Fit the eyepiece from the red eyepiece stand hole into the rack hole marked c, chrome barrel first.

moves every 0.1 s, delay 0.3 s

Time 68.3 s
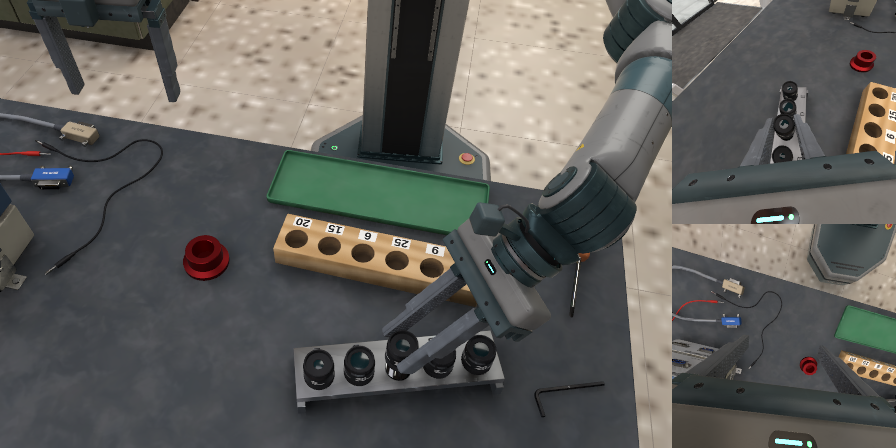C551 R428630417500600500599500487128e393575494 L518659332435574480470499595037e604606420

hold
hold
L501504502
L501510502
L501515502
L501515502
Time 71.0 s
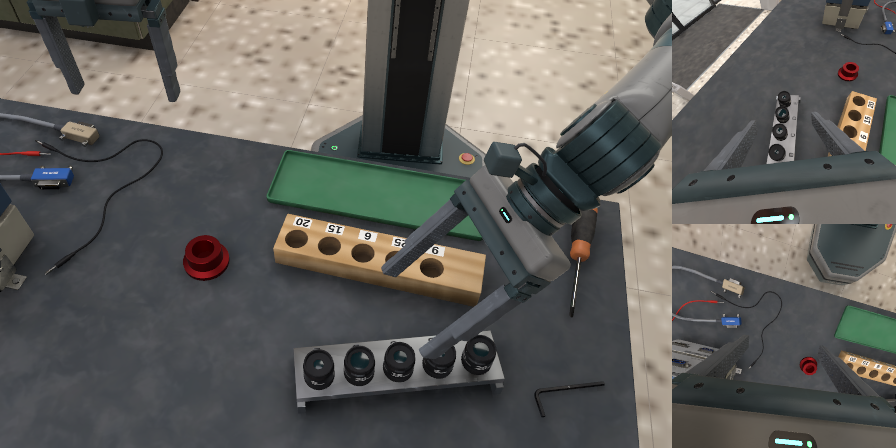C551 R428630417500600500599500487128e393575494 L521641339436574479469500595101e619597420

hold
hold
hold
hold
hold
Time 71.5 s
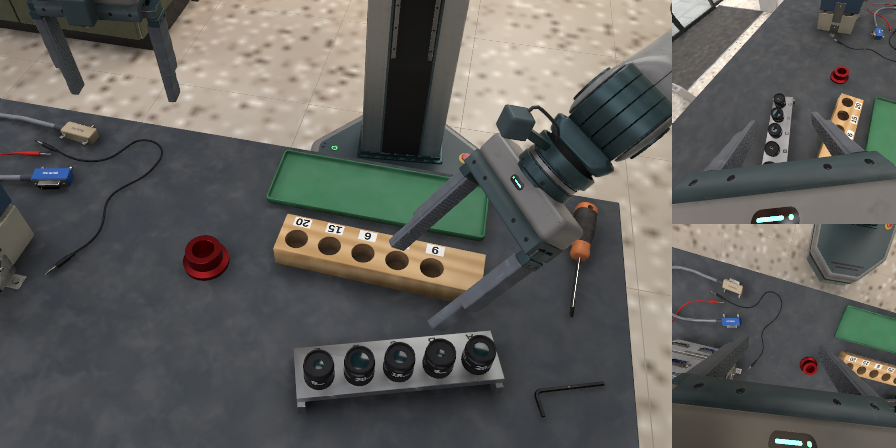C551 R428630417500600500599500487128e393575494 L522638342436574479469500595101e622595420

hold
hold
hold
hold
hold
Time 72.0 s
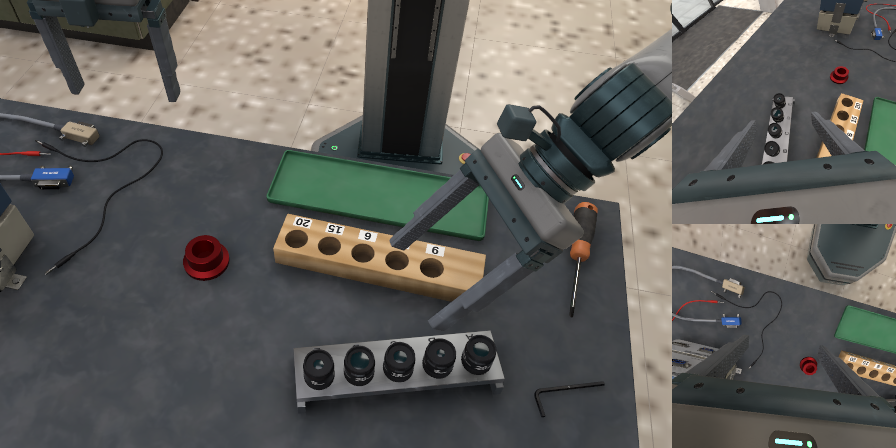C551 R428630417500600500599500487128e393575494 L523638342436574480469500595101e622595420

hold
hold
hold
hold
hold
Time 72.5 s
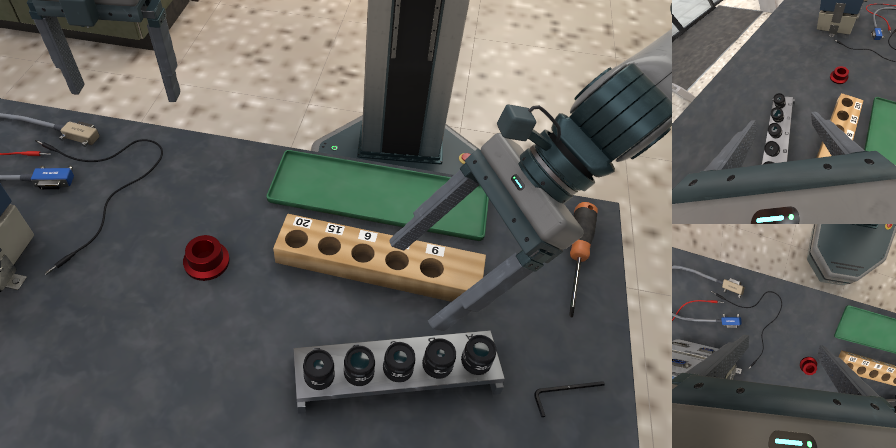C551 R428630417500600500599500487128e393575494 L522638342436574480469500595101e622595420

done
